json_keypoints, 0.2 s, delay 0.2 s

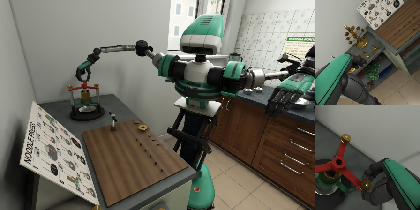R 374 -719 232, 1 0 -100, 90 -43 1, 23, tips 11 28 124, 25 64 125, 5 69 126, -10 43 56, -22 42 51. L 322 412 321, 1 0 -100, -87 50 -1, 96, tips 15 12 123, 21 -106 124, 4 -106 125, -13 -107 122, -28 -104 102. Base. Camera 1003 339 539, -77 -51 -39, -57 82 5
{"right": {"points": [373.0, -718.6, 352.1, 354.3, -709.4, 231.9, 393.6, -728.1, 232.2], "thumb": [11.4, 27.7, 124.0], "index": [25.2, 63.6, 125.0], "middle": [5.4, 68.6, 125.8], "ring": [-9.9, 43.3, 55.6], "little": [-21.7, 42.0, 50.8]}, "left": {"points": [321.2, 412.0, 441.1, 271.8, 440.7, 320.7, 372.4, 383.0, 321.5], "thumb": [15.1, 12.0, 123.1], "index": [21.1, -105.7, 124.2], "middle": [4.0, -106.2, 125.3], "ring": [-12.5, -106.9, 121.5], "little": [-28.1, -104.4, 102.2]}, "base": [0.0, 0.0, 0.000]}

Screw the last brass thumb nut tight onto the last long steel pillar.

{"right": {"points": [372.6, -720.0, 351.5, 348.6, -708.4, 231.3, 398.2, -732.4, 231.7], "thumb": [13.5, 21.6, 124.0], "index": [24.5, 72.4, 125.2], "middle": [5.4, 72.3, 125.8], "ring": [-9.9, 41.3, 59.6], "little": [-21.7, 40.0, 54.8]}, "left": {"points": [321.0, 411.6, 441.3, 271.6, 440.3, 320.9, 372.2, 382.6, 321.7]}, "base": [0.0, -0.1, 0.000]}
